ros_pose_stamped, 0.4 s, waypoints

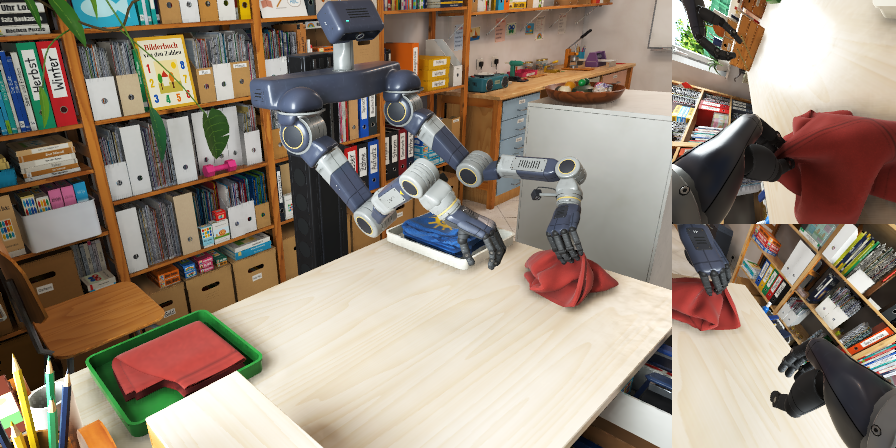R 618 -152 182, 12 7 -99, 89 44 14, 30, tips 15 24 124, 21 69 125, 4 69 126, -13 70 122, -28 71 109. L 678 169 86, 40 -1 -91, 3 100 0, 0, tips 16 -38 125, 22 -53 126, 2 -51 125, -13 -47 121, -27 -49 109. Base. Camera 1174 -1084 717, -69 62 -38, 68 73 -5
right_pose: {position: {x: 0.6182, y: -0.1517, z: 0.1817}, orientation: {x: 0.524, y: 0.849, z: 0.061, w: 0.032}}
right_gripper: {position: 0.0301}
right_thumb: {thumb_x: 0.0152, thumb_y: 0.0243, thumb_z: 0.1243}
right_index: {index_x: 0.0208, index_y: 0.0694, index_z: 0.1250}
right_middle: {middle_x: 0.0043, middle_y: 0.0694, middle_z: 0.1256}
right_ring: {ring_x: -0.0130, ring_y: 0.0702, ring_z: 0.1218}
right_little: {little_x: -0.0276, little_y: 0.0715, little_z: 0.1092}
left_pose: {position: {x: 0.6776, y: 0.1691, z: 0.0862}, orientation: {x: 0.015, y: 0.978, z: -0.004, w: 0.207}}
left_gripper: {position: 0.0000}
left_thumb: {thumb_x: 0.0159, thumb_y: -0.0381, thumb_z: 0.1251}
left_index: {index_x: 0.0217, index_y: -0.0534, index_z: 0.1263}
left_middle: {middle_x: 0.0025, middle_y: -0.0510, middle_z: 0.1254}
left_ring: {ring_x: -0.0127, ring_y: -0.0467, ring_z: 0.1212}
left_little: {little_x: -0.0271, little_y: -0.0488, little_z: 0.1087}
base: {forward: 0.0000, left: 0.0000, turn_left: 0.000}

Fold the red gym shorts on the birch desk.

right_pose: {position: {x: 0.6181, y: -0.1517, z: 0.1818}, orientation: {x: 0.524, y: 0.849, z: 0.062, w: 0.031}}
right_gripper: {position: 0.0298}
right_thumb: {thumb_x: 0.0151, thumb_y: 0.0239, thumb_z: 0.1244}
right_index: {index_x: 0.0208, index_y: 0.0692, index_z: 0.1250}
right_middle: {middle_x: 0.0044, middle_y: 0.0701, middle_z: 0.1257}
right_ring: {ring_x: -0.0130, ring_y: 0.0702, ring_z: 0.1217}
right_little: {little_x: -0.0275, little_y: 0.0715, little_z: 0.1092}
left_pose: {position: {x: 0.6732, y: 0.1667, z: 0.1297}, orientation: {x: 0.015, y: 0.978, z: -0.004, w: 0.206}}
left_thumb: {thumb_x: 0.0190, thumb_y: -0.0735, thumb_z: 0.1074}
left_index: {index_x: 0.0191, index_y: -0.0325, index_z: 0.1168}
left_middle: {middle_x: 0.0043, middle_y: -0.0416, middle_z: 0.1200}
left_ring: {ring_x: -0.0127, ring_y: -0.0465, ring_z: 0.1211}
left_little: {little_x: -0.0270, little_y: -0.0487, little_z: 0.1087}
base: {forward: -0.0002, left: 0.0001, turn_left: 0.000}
